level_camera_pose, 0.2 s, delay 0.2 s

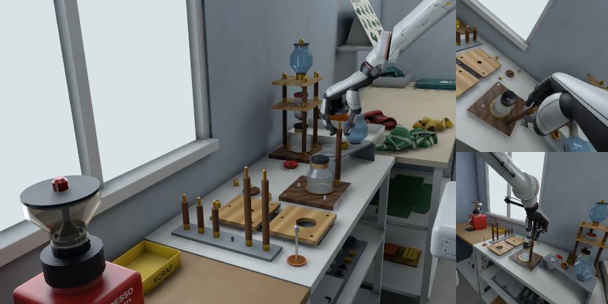R 345 380 1345, 1 100 1, -88 0 48, 22, tips 21 45 176, 34 89 179, 9 88 178, -14 57 93, -30 55 85. Base. Camera 593, -1 31 95, 100 5 0
R586595586501600501412500548022t500500500i500500500m500500500r500500500l500500500 B500500500

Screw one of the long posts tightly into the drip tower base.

R586595586500600501401500487022t499500500i501499500
